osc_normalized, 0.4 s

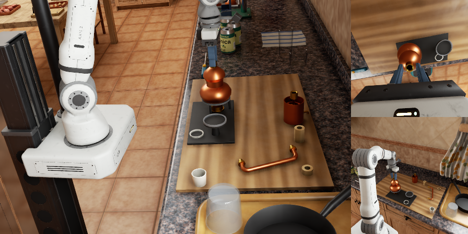R 471 193 207, 0 0 -100, 0 -100 0, 34. Camera 683 -1153 784, -23 84 -50, 97 20 -11

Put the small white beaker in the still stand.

[-0.003, -0.326, 0.167, 0.000, 0.000, 0.000, -0.10]
